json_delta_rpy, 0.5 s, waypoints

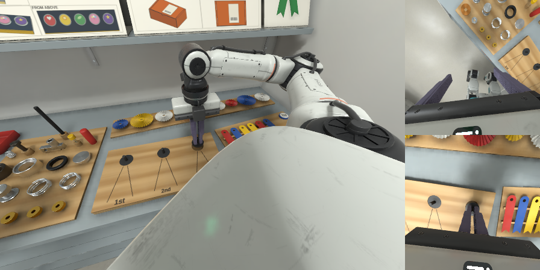R 336 -308 54, 0 0 -100, -61 -79 0, 8. L 382 198 247, 0 0 -100, 30 -95 0, 128. Base. Head -52 46. Camera 120 -63 415, 43 -55 -72, -78 -62 0

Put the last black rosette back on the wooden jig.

{"right": {"position": {"x": 1.0, "y": 1.1, "z": -10.6}, "rotation": {"roll": 0.2, "pitch": -0.3, "yaw": 0.0}, "grip": 0.00}, "left": {"position": {"x": -0.1, "y": -0.2, "z": 0.5}}, "base": {"forward": -0.1, "left": -0.1, "turn_left": 0.0}, "head": {"pan": 0.1, "tilt": 0.0}}
